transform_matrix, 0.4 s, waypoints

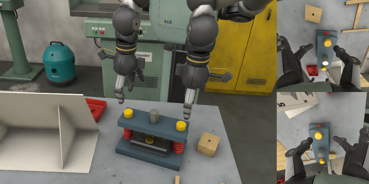R 576 -76 195, -1 -2 -100, -100 1 1, 56, tips 0 -38 144, 23 97 134, 0 36 146, -23 95 135. L 577 131 195, -1 -1 -100, 100 -1 -1, 57, tips 0 39 145, 23 -97 134, 0 -36 147, -23 -96 135. Base. Camera 1183 179 610, -80 -28 -53, -34 94 2
right matrix: -0.006 -1.000 -0.014 0.576 -1.000 0.007 -0.020 -0.076 0.020 0.014 -1.000 0.195; gripper: 0.056; thumb: 0.000 -0.038 0.144; index: 0.023 0.097 0.134; middle: 0.000 0.036 0.146; ring: -0.023 0.095 0.135
left matrix: 0.008 1.000 -0.014 0.577 1.000 -0.008 -0.006 0.131 -0.006 -0.014 -1.000 0.195; gripper: 0.057; thumb: 0.000 0.039 0.145; index: 0.023 -0.097 0.134; middle: 0.000 -0.036 0.147; ring: -0.023 -0.096 0.135
base: 0.000 0.000 0.000

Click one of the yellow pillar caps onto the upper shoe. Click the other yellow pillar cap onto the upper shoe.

right matrix: -0.006 -1.000 -0.003 0.545 -1.000 0.006 -0.007 -0.100 0.007 0.002 -1.000 0.215; gripper: 0.070; thumb: 0.000 -0.045 0.144; index: 0.023 0.103 0.130; middle: 0.000 0.043 0.146; ring: -0.023 0.103 0.129
left matrix: 0.009 1.000 -0.001 0.546 1.000 -0.009 -0.008 0.156 -0.008 0.000 -1.000 0.215; gripper: 0.070; thumb: 0.000 0.044 0.145; index: 0.023 -0.101 0.131; middle: 0.000 -0.043 0.147; ring: -0.023 -0.103 0.130
base: 0.000 0.000 0.001
